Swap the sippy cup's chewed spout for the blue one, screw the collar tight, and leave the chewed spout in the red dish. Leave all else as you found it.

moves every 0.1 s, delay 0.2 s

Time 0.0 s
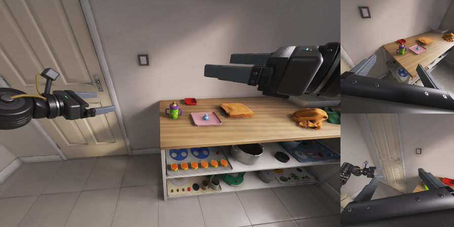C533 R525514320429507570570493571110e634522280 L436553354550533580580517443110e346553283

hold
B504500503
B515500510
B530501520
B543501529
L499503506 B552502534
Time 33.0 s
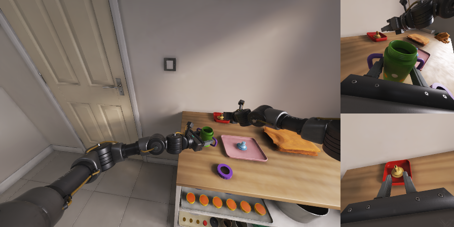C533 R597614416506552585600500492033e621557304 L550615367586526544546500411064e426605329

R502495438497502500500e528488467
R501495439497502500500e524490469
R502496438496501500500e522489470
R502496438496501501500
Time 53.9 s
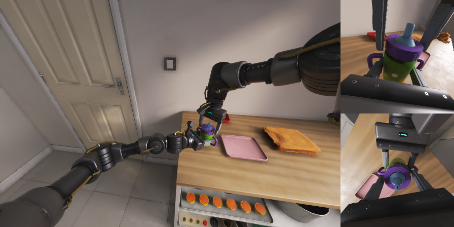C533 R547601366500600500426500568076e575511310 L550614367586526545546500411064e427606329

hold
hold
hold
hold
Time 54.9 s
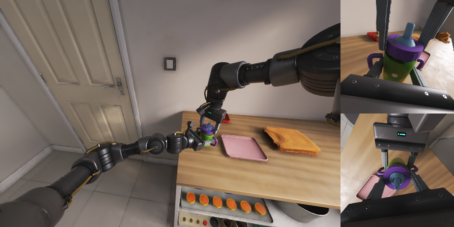C533 R547601366500600499443501582066e575513311 L550614367585526546548500412064e427607329

R500500499501555499500 L499500500500496500500
R500500500500556499500 L499500500500495500500
R500500500500555499500 L499500500499495500500
R501500500500556499500e503507503 L500500500499496500500
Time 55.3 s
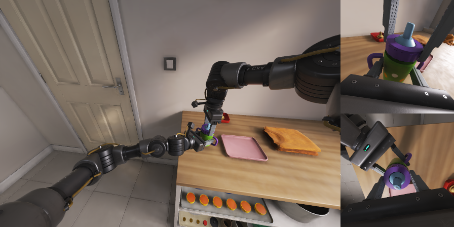C533 R547601365500600499508501600066e578516312 L550614367582525551552500415064e428608328

R501500500501555499500e501500500 L500500500500496500500
R501500500501555499500e500498499 L499500499500495500500
R500500500501555498500e499498499 L498499499500495500500
R501499501501555498500e498498500 L499499500500496501500
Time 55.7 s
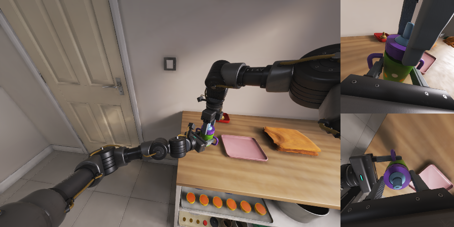C533 R547602365499600498583501556066e579519313 L550614367579525556558499419064e430610327

R501500501500555498500e499500500 L499500500500496501500
R502501500500556498500e498500500 L499500499500495501500
R501500500500555498500e498500500 L499500499501495501500
R501500500500555498500e498499500 L498499499501496501500
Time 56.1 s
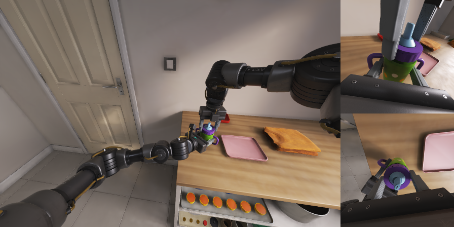C533 R547602365499600499598501479066e580520313 L550614368575526561564499423064e432611326

R501500500500556498500e497499500 L498500499501496501500
R502500500499555498500e497500501 L499500499501496500500
R502500500499554498500e497501501 L499500499501496500500
R502499500499556498500e497499500 L498499500501495501500
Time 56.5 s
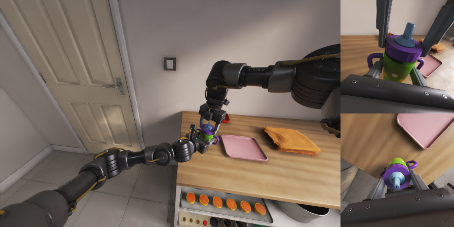C533 R547602366499600500553500415066e580520314 L550614368571526566568499427064e435612326

R501500500500555499500e499498499 L498499500501495500500
R501499500500555499500e499497499 L498499500501495500500
R501500500500555499500e499500500 L498499500501495500500
R501500500500555499500e500500500 L498499500500495500500
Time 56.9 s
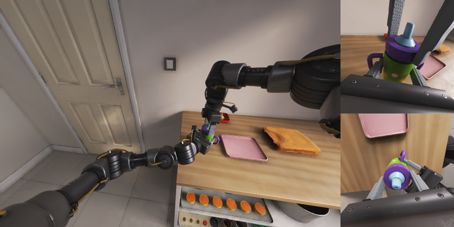C533 R547602366499600499476499403066e580520313 L550614368566526570573500432064e437612325

R501500500500556499500e500500500 L499500501500496500500
R501499500500555499500e500500500 L499499501500496499500
R500500499500555499500e500499499 L498500500500495499500
R500500499500553499500 L498500501500495500500
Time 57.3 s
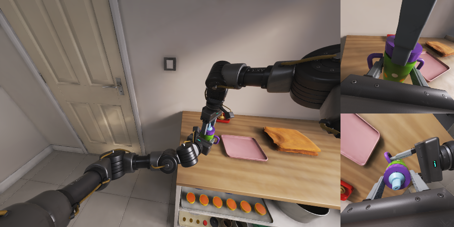C533 R547602366499600499413499450066e580520314 L549614368562526574577500436064e440612326

R501500500501542500500 L499500501500496500500
R501500500500531500500e503504501 L499500501499497500500
R501499500500522500500 L499499501499497500500
R500499500500516499500 L499499500499497499500
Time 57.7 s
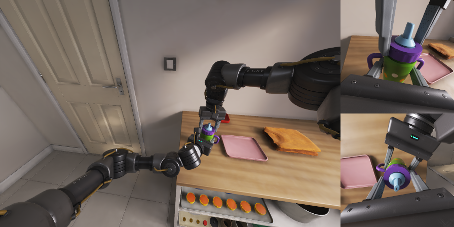C533 R547602366500600500401500514066e580522314 L549614368558525578580501440064e442610326

R500500499501511499500 L499500500500497499500
R500500500501507500500
R500500500500506500500 L499500501499497500500
R501499500500505500500
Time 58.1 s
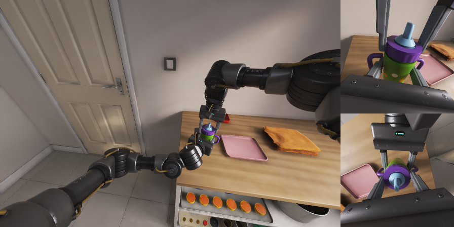C533 R547602365500600500406500533066e581522315 L549614368557525579581500442064e442610326

hold
hold
R500499500500503500514 L499499502
hold
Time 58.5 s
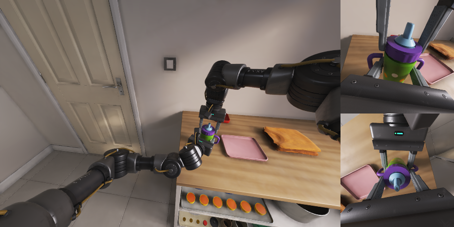C533 R547602365500600500406500535066e581522315 L549614368557526578581500441064e443610326

hold
hold
R500499500
R500495500 L500499499501500500500
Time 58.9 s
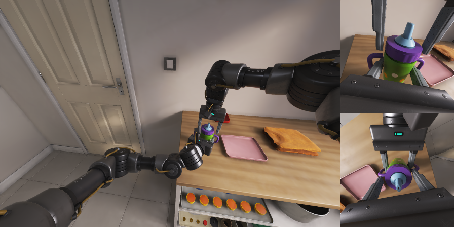C533 R547602365500600500407500537080e581522315 L549614368554526580583499444064e444609327

R500488500e497488495 Le501502499
R501478500501500500500e496478490
R503469500503499500500 L500499501
R509468500507495500500 L498499506500499500500
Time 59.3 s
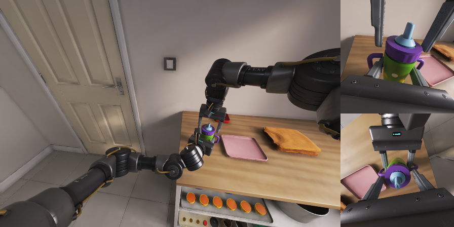C533 R547599365500600500407500538080e579518312 L549614368554526580583500444064e444610326

R517473501512491501500 L496501514500498500500
R526483502518488501500 L494503526501495500500
R533489502523485500500 L491506536501493499500
R536492503525483498500 L491509537501493499500
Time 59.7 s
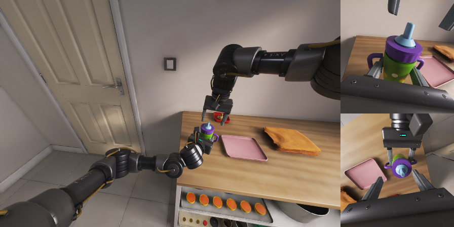C533 R553587366499599513404495529080e592511305 L548615372552525581584500446064e444610326

R536493502526483497500 L492514533500494500500
R535492502527484496500 L495514522
R535492501527485495500 L498513510500499500500
R533492501525487494500 L500508503
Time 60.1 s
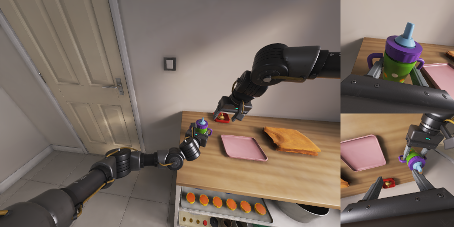C533 R567584367495588547400493503080e617513291 L544619387544525586589500454064e445611326

R528493501521490494500 L500505500
R521495501515493495500
R512497500510496497500 L499501500500500500515
R505499500505498499500
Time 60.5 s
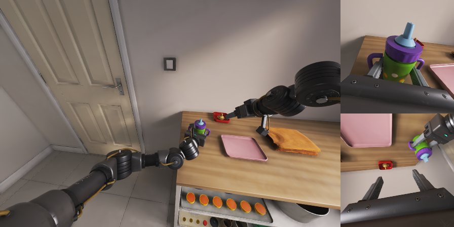C533 R580581368491569572401503485080e634522279 L544623388544524586589500454064e445611325

hold
hold
hold
hold
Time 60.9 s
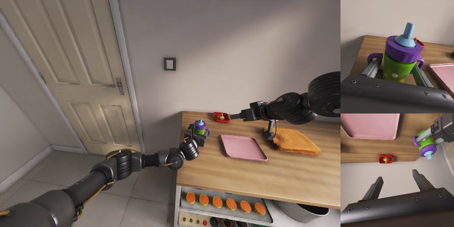C533 R582580368490564576402506482080e637524277 L544623389544524586589500454079e445611325

hold
L498498496
L495497491
L491494482
L487490476
L486483471498501501500
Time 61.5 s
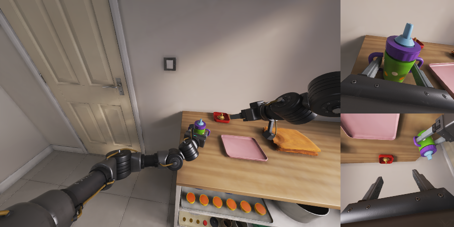C533 R582580368490564576402506482080e637524277 L543622386544525586589500454079e443611326

L486476470495502503500e485498502
L488469472492504505500
L490466476491505505500
L491470483493504504500
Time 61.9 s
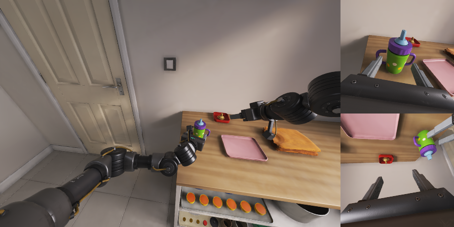C533 R582580368490564576402506482080e637524277 L537614374546530584588500452079e437611326

L493480489495502503500
R501500500 L497490495
L499496498
L499499500500500500500
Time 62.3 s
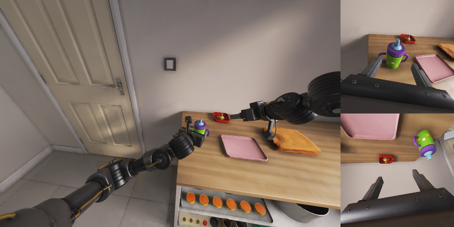C533 R582580368490564576402506482080e637524277 L534603367548540578585500448079e443623317

hold
hold
hold
hold
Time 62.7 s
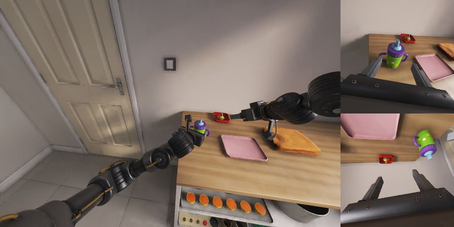C533 R582580368490564576402506482080e637524277 L534603367548540578585500448079e443623317

hold
hold
hold
hold
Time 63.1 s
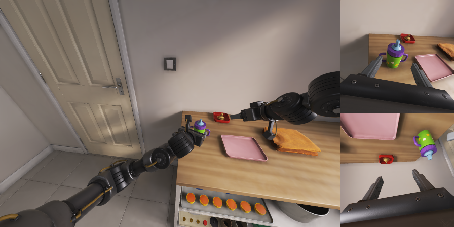C533 R582580368490564576402506482080e637524277 L534603367548540578585500448079e443623317

hold
hold
hold
hold
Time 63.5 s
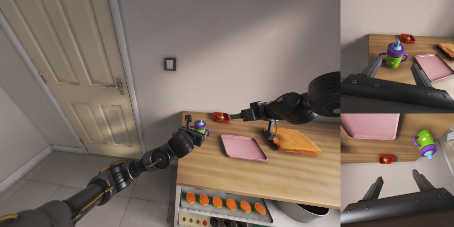C533 R582580368490564576402506482080e637524277 L534603367548540578585500448079e443623317

done
